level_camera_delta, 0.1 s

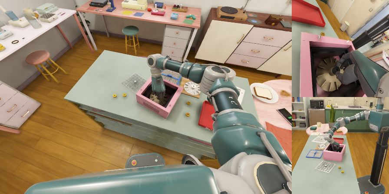R 89 588 387, -2 100 0, 25 0 -97, 14, tips 14 31 123, 23 61 124, 6 60 124, -10 42 58, -22 41 53. Base. Head -5 58. Camera 666, 0 85 53, 100 0 0

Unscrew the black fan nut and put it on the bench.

R501501501501501500524t501488501i501513501m500513500r500499506l501498506 B500500500 E501499
